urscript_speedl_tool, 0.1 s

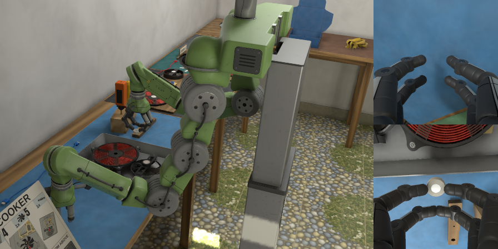R -155 838 1554, 2 100 2, -93 1 37, 21, tips 19 -17 131, 18 19 131, -18 6 130, -18 -5 131. L -341 880 1051, -12 96 26, 33 29 -90, 30, tips 19 23 147, 18 -23 147, -18 -23 146, -18 23 147. Base. Camera 925, 3 46 89, 100 -6 0

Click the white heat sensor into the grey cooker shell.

speedl(in_tool([0.264, 0.041, -0.019, 0.02, -0.05, -0.55]), a=5) # right
rq_move(243) # right
set_thumb([0.000, 0.000, 0.000]) # right
set_index([0.000, 0.000, 0.000]) # right
set_middle([0.000, 0.000, 0.000]) # right
set_ring([0.000, 0.000, 0.000]) # right
speedl(in_tool([0.001, 0.004, -0.003, 0.00, 0.00, 0.00]), a=5) # left
rq_move(195) # left
set_thumb([0.000, 0.000, 0.000]) # left
set_index([0.000, 0.000, 0.000]) # left
set_middle([0.000, 0.000, 0.000]) # left
set_ring([0.000, 0.000, 0.000]) # left
set_base([0.000, 0.000, 0.00])
